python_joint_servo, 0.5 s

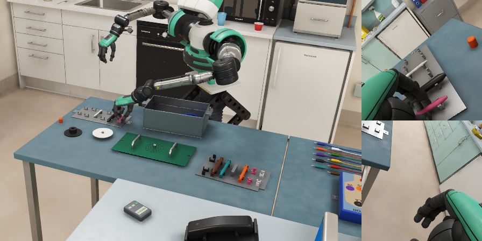R joints 45 97 -37 125 83 -52 20, 449 -330 972, -1 0 -100, 97 26 0, 25, tips 15 27 125, 24 67 126, 6 66 125, -10 40 66, -21 39 60. L joints 103 60 -114 102 96 -24 -10, 554 167 873, 12 -12 -99, -68 71 -17, 5, tips 15 -37 124, 24 -57 126, 6 -57 125, -10 -40 62, -21 -39 56. Torso joints 235. Base. Camera 1170 1825 1750, -43 -78 -45, -89 46 6
right.servo_j([0.790, 1.700, -0.654, 2.184, 1.456, -0.901, 0.350])
right.gripper.move(0.025)
right.move_thumb(0.015, 0.027, 0.125)
right.move_index(0.024, 0.067, 0.126)
right.move_middle(0.006, 0.066, 0.125)
right.move_ring(-0.010, 0.040, 0.066)
right.move_little(-0.021, 0.039, 0.060)
left.servo_j([1.802, 1.041, -1.994, 1.780, 1.673, -0.414, -0.167])
left.gripper.move(0.005)
left.move_thumb(0.015, -0.037, 0.124)
left.move_index(0.024, -0.057, 0.126)
left.move_middle(0.006, -0.057, 0.125)
left.move_ring(-0.010, -0.040, 0.062)
left.move_little(-0.021, -0.039, 0.056)
torso.move(0.235)
base.move(0.000, 0.000, 0.000)

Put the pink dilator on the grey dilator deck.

right.servo_j([0.788, 1.700, -0.657, 2.184, 1.454, -0.898, 0.350])
right.move_thumb(0.015, 0.026, 0.125)
right.move_index(0.024, 0.068, 0.126)
left.servo_j([1.910, 1.074, -1.968, 1.822, 1.725, -0.522, -0.156])
left.gripper.move(0.000)
left.move_thumb(0.016, -0.048, 0.121)
left.move_index(0.022, -0.052, 0.124)
left.move_middle(0.006, -0.052, 0.123)
left.move_ring(-0.009, -0.040, 0.058)
left.move_little(-0.021, -0.040, 0.053)
torso.move(0.236)
